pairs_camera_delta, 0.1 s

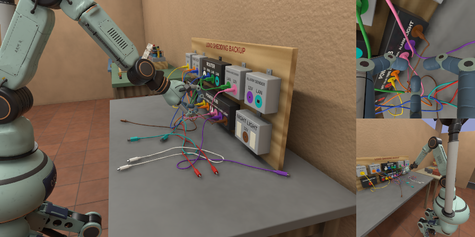R 72 -46 922, 77 42 47, -56 81 19, 28, tips 0 -21 133, 19 11 133, -19 11 133. Base. Camera 424, -4 -93 -35

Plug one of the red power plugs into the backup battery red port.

position x=-16 y=+20 z=-48 rotation rx=-12.9 ry=+0.4 rz=+4.7 thumb thumb_x=+0 thumb_y=-1 thumb_z=+0 index index_x=+0 index_y=+0 index_z=+0 middle middle_x=-1 middle_y=+0 middle_z=+0
